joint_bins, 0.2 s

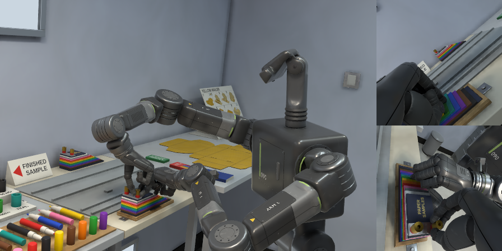R joints 112 13 -110 64 134 -112 -139, 476 -103 86, -1 -1 -100, -99 -15 1, 6, tips 14 36 124, 25 56 125, 6 59 126, -9 41 57, -21 41 52. L joints 67 12 -79 115 20 -48 46, 389 -202 44, 25 -48 -84, -38 75 -54, 0, tips 21 -44 80, 17 -48 125, 6 -44 75, -10 -40 66, -22 -39 60. Torso joints 213. Base. Camera 788 1195 556, -32 -93 -19, -95 31 10

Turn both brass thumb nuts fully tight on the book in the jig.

131 148 126 141 151 163 189 0 128 128 128 128 128 128 128 128 128 127 129 127 128 128 128 128 128 128 128 128 128 128 0 128 128 128 128 128 128 128 128 128 128 128 128 128 128 128 127 128 128 128
